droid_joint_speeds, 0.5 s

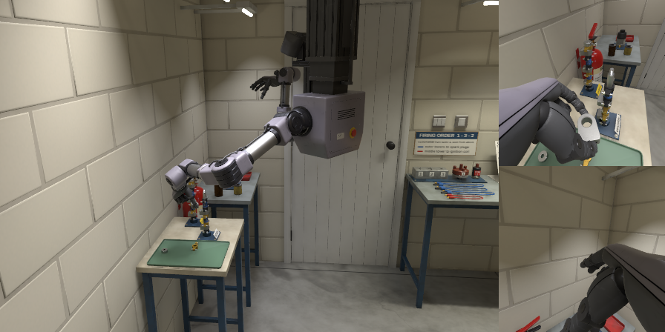R joints 61 -20 117 -5 -110 26, 579 -121 690, 45 50 -74, 89 -24 38, 96, tips 15 -12 123, 26 105 124, 5 106 125, -16 106 122, -40 102 103. L joints -11 67 100 95 -52 -3, 422 451 234, -17 -44 -88, -98 19 9, 26, tips 15 -16 124, 22 -69 126, 5 -44 64, -12 -42 57, -28 -40 52. Torso joints 681. Base. Camera -1016 1383 912, 71 -64 -28, -67 -74 -2

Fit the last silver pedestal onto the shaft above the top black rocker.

[0.00, 0.00, 0.00, 0.00, 0.00, 0.00, 0.00, 0.000, 0.000, 0.000, 0.000, 0.000, 0.000, 0.000, 0.000, 0.000, 0.000, 0.000, 0.000, 0.000, 0.000, 0.000, 0.92, -0.80, -0.15, -0.50, -1.26, -0.27, 0.89, 0.001, -0.006, -0.001, 0.000, 0.007, -0.003, 0.000, -0.002, -0.002, -0.001, -0.004, -0.003, 0.000, 0.000, 0.000, 0.000, 0.000, 0.000, 0.000]
